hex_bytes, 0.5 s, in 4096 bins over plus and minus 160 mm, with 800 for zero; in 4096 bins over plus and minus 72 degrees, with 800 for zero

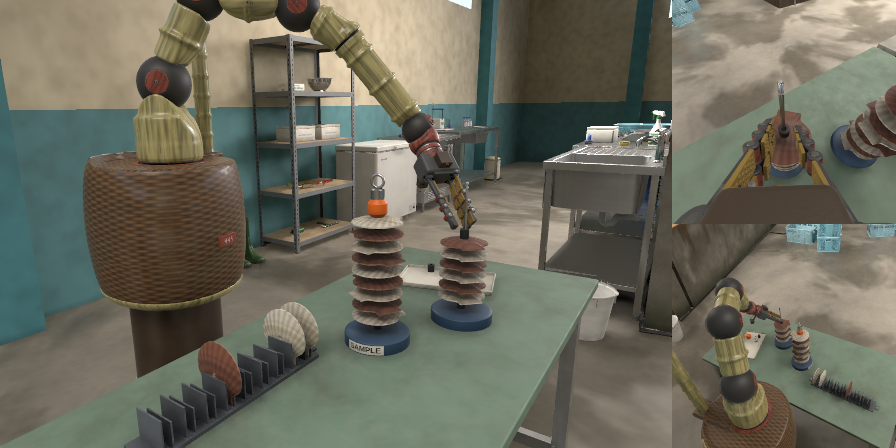R 279 254 1076, 25 71 -66, -93 -1 -37, 30. Base. Camera 490, 0 24 97, 100 2 0

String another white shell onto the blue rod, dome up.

561AEA4B27756EC88178E800800800
